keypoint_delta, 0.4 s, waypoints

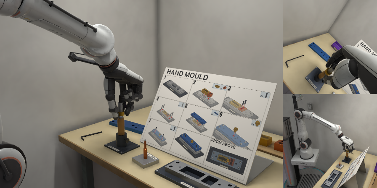R -81 330 978, -1 100 0, 51 0 86, 30, tips 22 41 177, 34 92 178, 9 92 178, -14 57 93, -30 56 84. Base. Camera 466, -1 26 96, 100 2 0

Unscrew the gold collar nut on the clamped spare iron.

R499500501481501511520500487t500500500m500499500r500500500l500500500 B500500500
